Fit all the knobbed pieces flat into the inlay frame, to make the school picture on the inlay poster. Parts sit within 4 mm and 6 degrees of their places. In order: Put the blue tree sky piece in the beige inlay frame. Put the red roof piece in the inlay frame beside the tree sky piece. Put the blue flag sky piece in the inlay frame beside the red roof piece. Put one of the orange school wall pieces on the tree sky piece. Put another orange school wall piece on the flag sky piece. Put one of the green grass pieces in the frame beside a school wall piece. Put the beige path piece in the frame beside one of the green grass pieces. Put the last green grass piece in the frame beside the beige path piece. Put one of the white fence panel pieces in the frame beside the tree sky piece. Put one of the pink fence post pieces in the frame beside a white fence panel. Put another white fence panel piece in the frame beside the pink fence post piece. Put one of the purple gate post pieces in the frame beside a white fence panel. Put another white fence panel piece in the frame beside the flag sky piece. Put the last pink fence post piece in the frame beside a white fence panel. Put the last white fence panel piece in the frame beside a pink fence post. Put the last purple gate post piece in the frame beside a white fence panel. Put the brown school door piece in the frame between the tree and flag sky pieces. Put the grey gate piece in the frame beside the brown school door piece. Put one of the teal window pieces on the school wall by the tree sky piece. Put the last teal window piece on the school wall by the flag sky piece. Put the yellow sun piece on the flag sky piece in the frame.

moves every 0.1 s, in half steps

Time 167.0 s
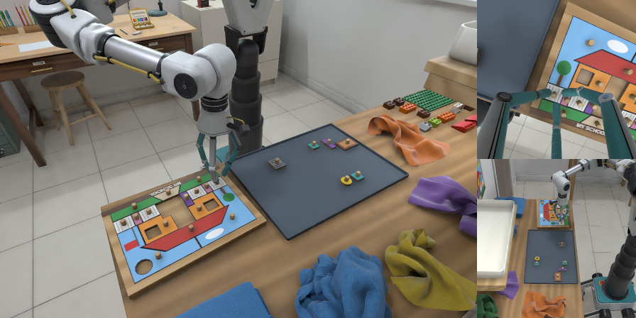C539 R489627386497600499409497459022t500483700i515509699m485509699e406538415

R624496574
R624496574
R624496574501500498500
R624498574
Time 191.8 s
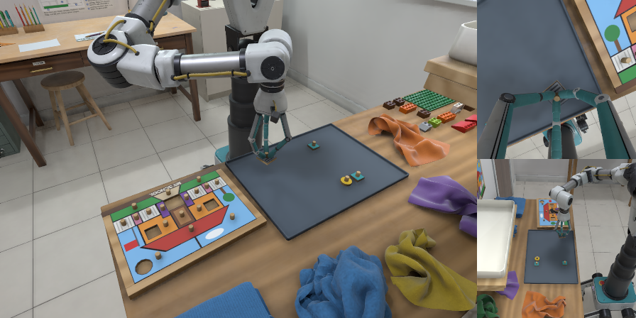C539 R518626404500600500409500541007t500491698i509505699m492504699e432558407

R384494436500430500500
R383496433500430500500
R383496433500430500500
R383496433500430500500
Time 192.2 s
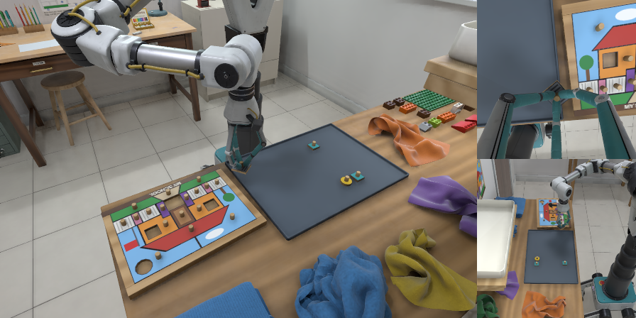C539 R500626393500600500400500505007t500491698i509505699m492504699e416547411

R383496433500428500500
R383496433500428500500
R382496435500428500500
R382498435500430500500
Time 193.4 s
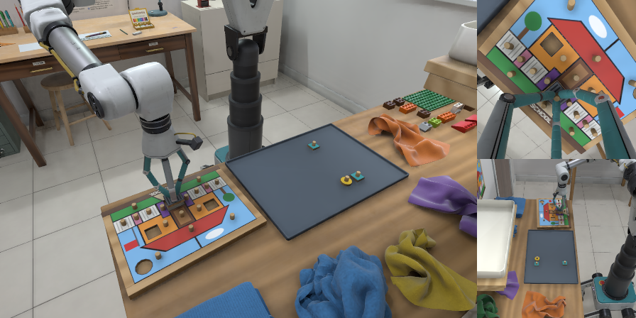C539 R459631369500600500437500423007t500491698i509505699m492504699e395526423

R499508502
hold
hold
hold
hold
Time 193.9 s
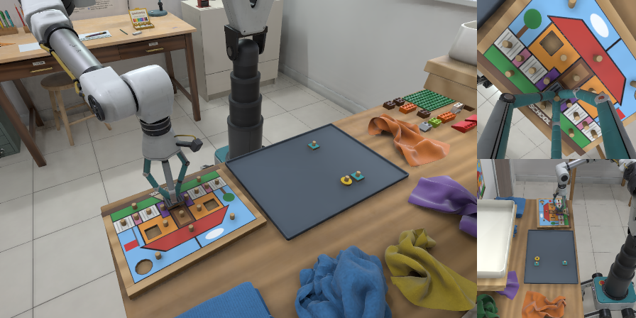C539 R459632369500600500437500422007t500491698i509505699m492504699e395526423

R502500505497496501500
R501504507495494502500
R500508509494494504500
R499508506
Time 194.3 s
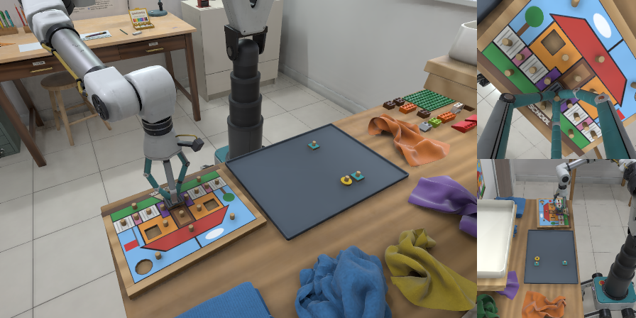C539 R459633370498600498439497421007t500491698i509505699m492504699e395526423

R500508504
R501510503
R501510503
R501508503
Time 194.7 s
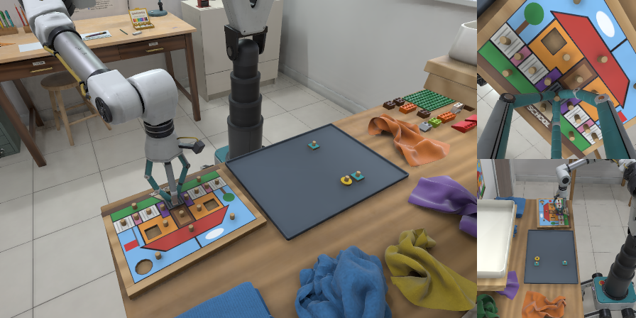C539 R459635370498600497439496420007t500491698i509505699m492504699e396527423

R501504503
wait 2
Rt500509497i487491494m514493494
R501496503t500503499i495497498m505498498
R501494503t500499500i501500500m499500500
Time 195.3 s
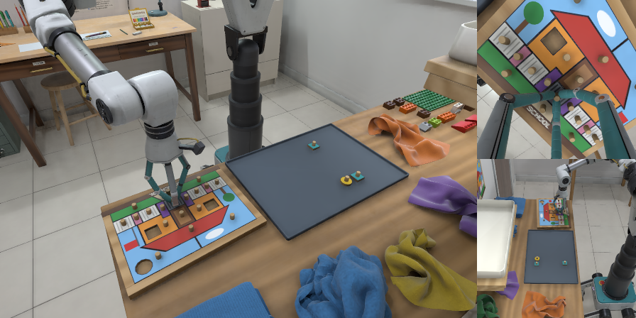C539 R459635370498600497439496420008t500490698i510506699m492505699e396527423

R501492503t500499500i501501500m499501500
R501482503t500498500i501501500m499501500
R505470502t500498500i502501500m498501500
R517456506500504500500t500497500i503501500m497501500
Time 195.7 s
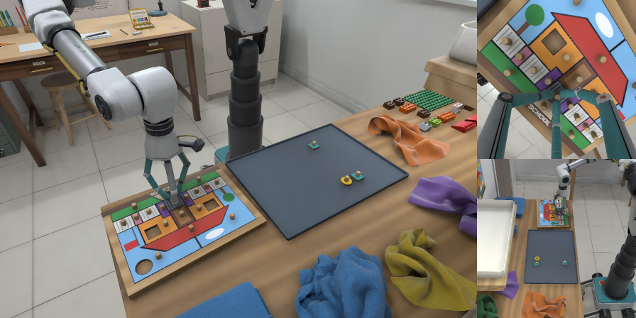C539 R459633370498600497439496421013t500487698i512507699m489506699e395527423

R538452509501506498500m496502500
R571462517499510497500t500497500i502501500
R601476524499512497500t500497501m498502500
R625488529498514499500
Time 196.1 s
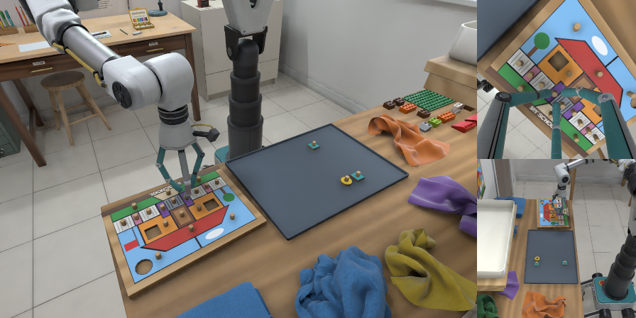C539 R470627372499600497435497424020t500484699i514508699m486508699e397529421

R638494530498514499500m499501500
R644496531498514499500
R645496533499514497500
R645496533499514497500
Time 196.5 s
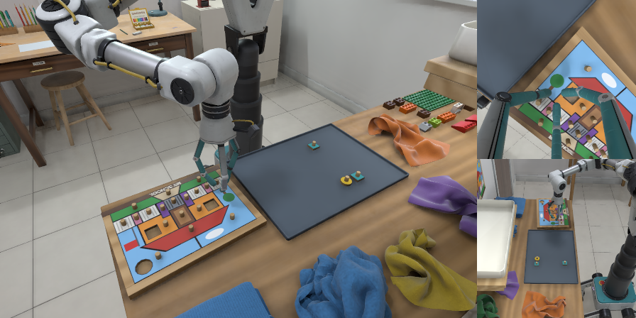C539 R492627377500600497430497429021t500483699i514508699m485509699e409541414

R645496533499514497500
R643496533498514499500
R643496533498514499500
R645498533498514499500
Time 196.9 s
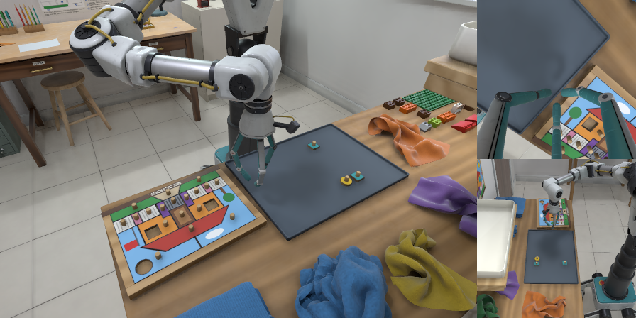C539 R514627381500600496424498435021t500483699i514508699m485509699e426551407

R645498533499514497500
R645496533497514497500
R645496533497514497500
R645496533497514497500
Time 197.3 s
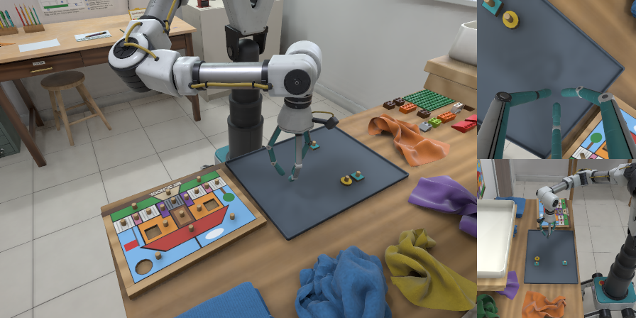C539 R537627386501600496420498441021t500483699i514508699m485509699e446558402

R645498533499514497500
R645496533499514497500
R645498533499514497500
R643496533497514497500
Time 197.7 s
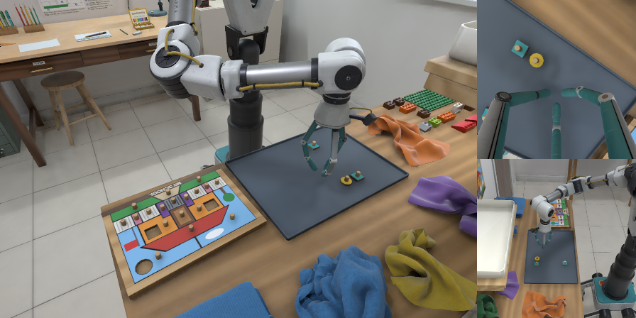C539 R560627391502600495415499447021t500483699i514508699m485509699e467562401

R642500532497514497500
R635508531497514497500
R623520530497514497500
R593526523499512497500
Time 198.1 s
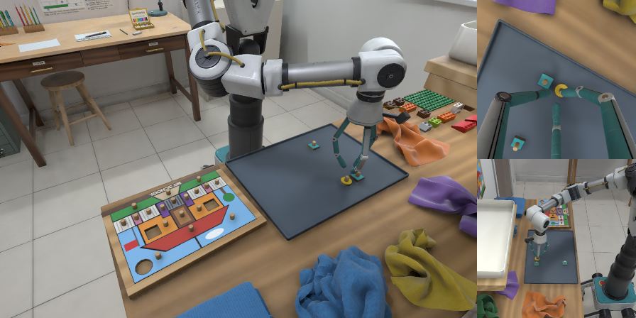C539 R580629395502600494411500454021t500483699i514508699m485509699e488563404

R561528517499510497500
R531520510
hold
hold
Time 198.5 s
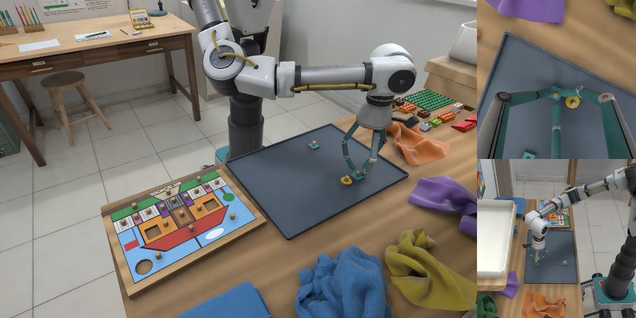C539 R586633396503600494410500457021t500483699i514508699m485509699e495564406

hold
hold
hold
R501512503t500505500i496498500m504498500
R503524503
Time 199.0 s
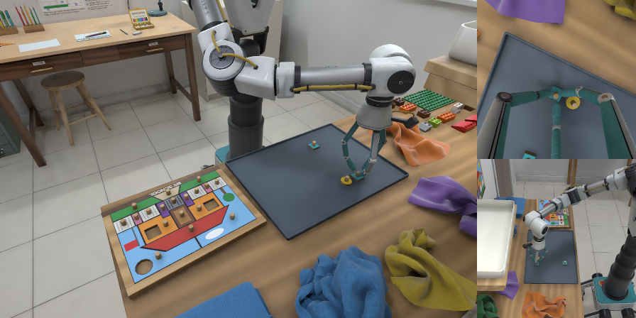C539 R586634396503600494410500457017t500486699i513507699m487508699e494564407

R503528503t500505500m504498500
R501520503t500504500i496498500m504497500
Rt500501500i499500500m500499500
Rt500505498i494497498m506496498
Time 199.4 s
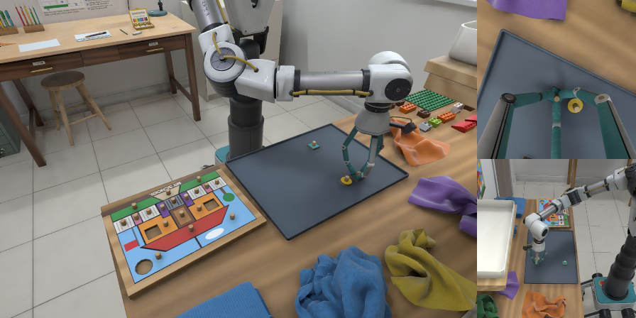C539 R586637396503600494410500457010t500489699i510506699m490506699e495565408

Rt500510496i487493495m513492495
R501496503t500514494i482490492m518490492
R501488503
R501476503e498500499
R499460502t500512496m517490492
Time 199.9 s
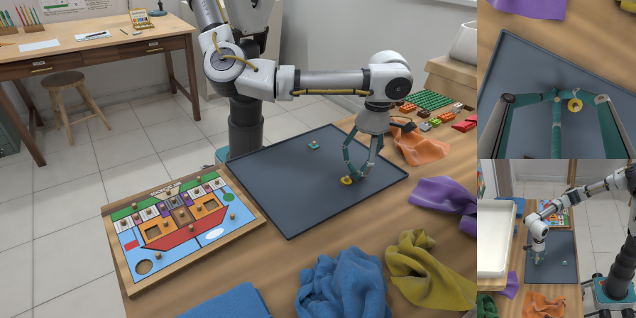C539 R586636396503600494410500457007t500492698i508505699m491506699e495565407

R494448499i483490492
R474444495
R449448486500498500500
R417464480
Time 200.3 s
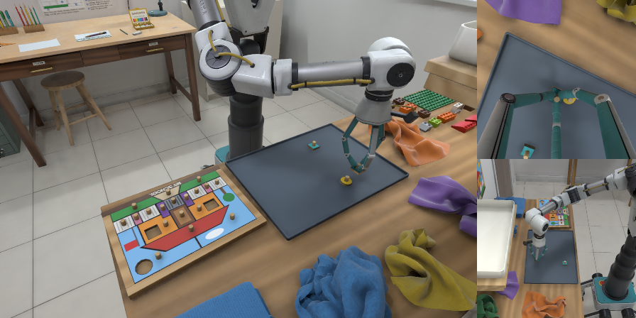C539 R583628395503600494410501457007t500491698i508505698m491505699e492563405

R392478472502496501500
R375490469
R368496466e373498488
R365496464501498503500e371496494
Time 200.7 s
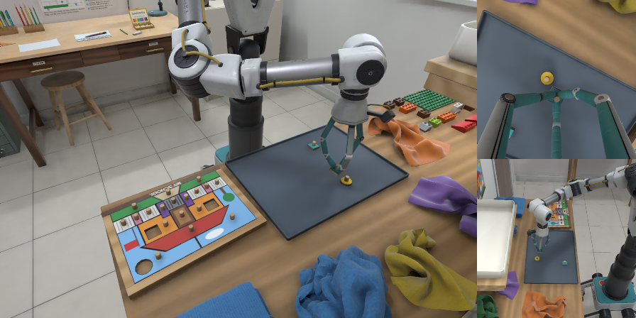C539 R566626390504600494411501455007t500491698i508505698m491505699e474562402

R365498464
R365498464501496503500
R365498464
R365496464
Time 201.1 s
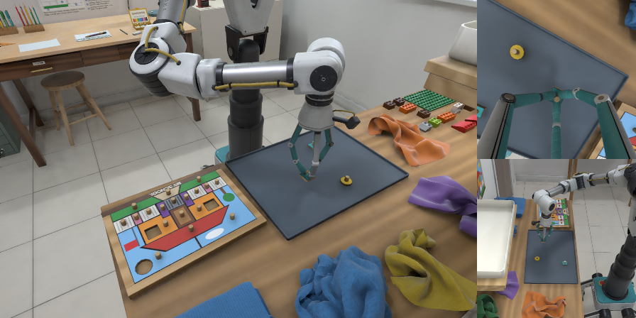C539 R544626384503600495411500454007t500491698i508505698m491505699e454560401

R365496464500498500500
R365496464502496501500
R365496464
R365498464
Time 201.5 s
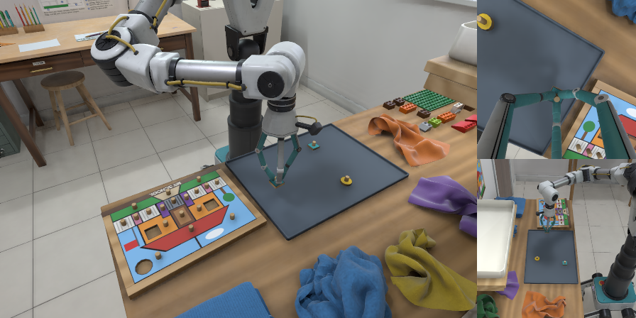C539 R523626378503600495412501452007t500491698i508505698m491506699e434555404

R365498464
R365496464499498502500
R365498464499496502500
R370498467
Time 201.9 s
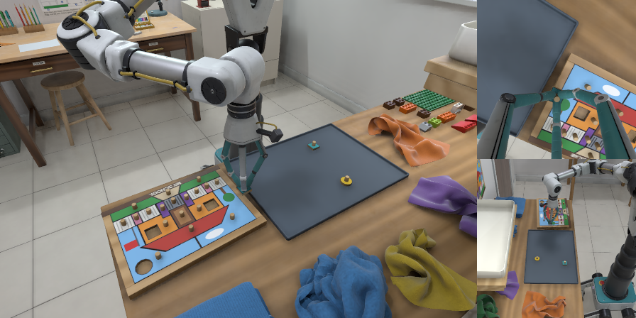C539 R502626372503600496413500451007t500491698i508505698m491505699e417547410

R380502469502496501500
R405512476
R435524483
R464530492
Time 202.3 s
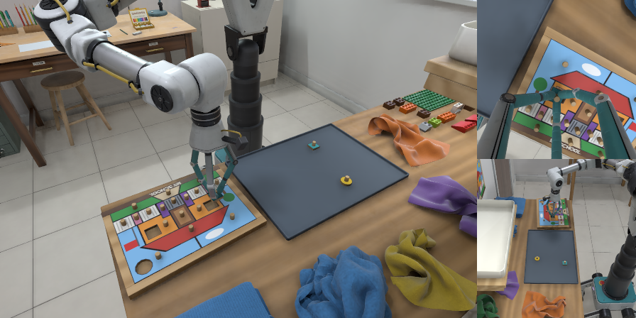C539 R485628368503600496414501450007t500491698i508505698m491506699e407540415

R484528497
R493520501
R499510502
hold
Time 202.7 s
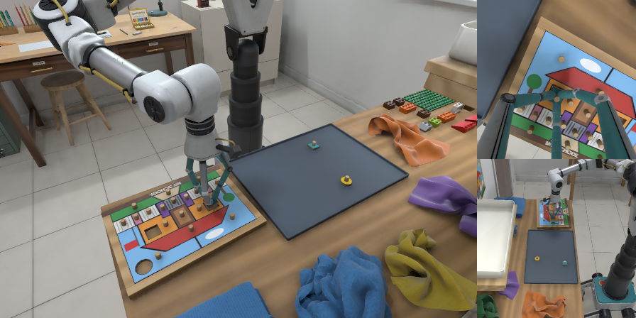C539 R483632367503600497414501450007t500491698i508505698m491506699e407540416

hold
hold
R501498503497500501500
R502500505495500502500
R502504505
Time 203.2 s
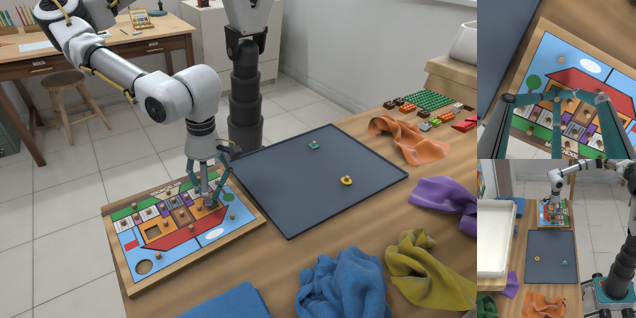C539 R483632367502600496414500450007t500491698i508505698m491506699e407541416

R502506505495500502500
R500508504
R500508504
R501508503
